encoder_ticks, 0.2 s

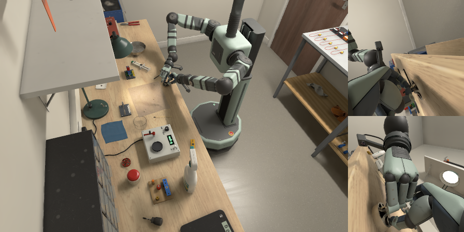R joints 103 33 43 116 -34 27 -100, 517 23 47, 52 48 -70, 38 60 70, 38, tips 14 5 104, 12 75 106, 5 36 62, -8 34 55. L joints 110 43 52 122 2 11 -152, 487 22 27, 77 -26 -59, 34 94 3, 0, tips 14 -31 90, 16 -43 92, 6 -37 56, -9 -35 50. Torso joints 669. Base. Camera 832 1123 1115, -21 -58 -79, -95 32 2
3221,2429,2540,3371,1656,2357,905,38,14,5,104,12,75,106,5,36,62,-8,34,55,3300,2540,2639,3442,2065,2168,317,0,14,-31,90,16,-43,92,6,-37,56,-9,-35,50,669,0,0,2048

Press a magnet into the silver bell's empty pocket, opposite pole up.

3217,2428,2539,3367,1653,2356,902,44,14,-1,104,12,75,106,5,36,62,-8,34,54,3300,2539,2639,3441,2065,2167,318,0,14,-33,89,17,-40,89,6,-37,57,-9,-35,50,668,0,0,2048
